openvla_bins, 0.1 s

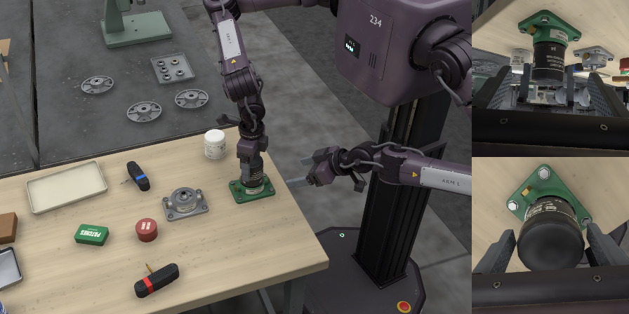R 44 27 1429, 3 75 66, 34 -63 70, 83. L 169 41 1348, -69 20 69, -48 59 -65, 88. Base. Camera 1859, -3 -75 -66

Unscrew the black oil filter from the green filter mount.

128 129 129 129 160 155 193 128 128 128 128 128 128 203 128 128 128
